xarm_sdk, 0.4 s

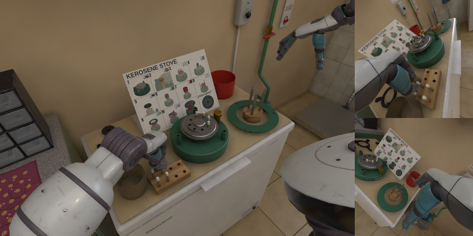R 594 -438 323, -1 0 -100, 94 34 -1, 119, tips 21 -14 152, 30 130 154, 6 130 155. L 594 169 118, 6 -6 -100, -71 70 -9, 8, tips 21 -38 153, 24 -78 155, 9 -54 93. Camera 143 308 720, 68 -33 -66, -48 -88 -5
right.set_servo_cartesian([594.3, -438.4, 323.1, -179.6, -0.1, 110.2])
right.set_gripper_position(850)
right.move_thumb(21.3, -13.6, 151.9)
right.move_index(30.0, 129.6, 153.6)
right.move_middle(5.7, 130.3, 154.5)
left.set_servo_cartesian([593.8, 169.5, 118.2, -175.0, 0.1, -134.8])
left.set_gripper_position(55)
left.move_thumb(21.5, -38.1, 153.1)
left.move_index(23.7, -77.8, 154.6)
left.move_middle(8.7, -54.4, 93.2)

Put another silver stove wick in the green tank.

right.set_servo_cartesian([594.7, -438.5, 322.9, -179.5, 0.0, 110.2])
right.move_thumb(21.2, -13.5, 151.9)
right.move_index(30.0, 129.5, 153.6)
left.set_servo_cartesian([594.5, 170.0, 92.4, -175.1, 0.1, -134.8])
left.set_gripper_position(56)
left.move_thumb(20.9, -37.5, 153.1)
left.move_index(23.6, -78.1, 154.6)
left.move_middle(8.7, -54.5, 93.5)
